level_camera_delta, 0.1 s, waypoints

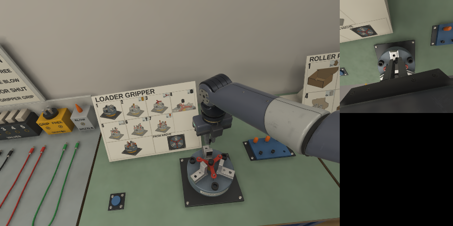R 89 510 343, 0 100 1, 97 -1 24, 12. Base. Camera 683, -7 72 69, 100 10 0

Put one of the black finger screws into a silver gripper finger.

R492505499499497500489 B500501500
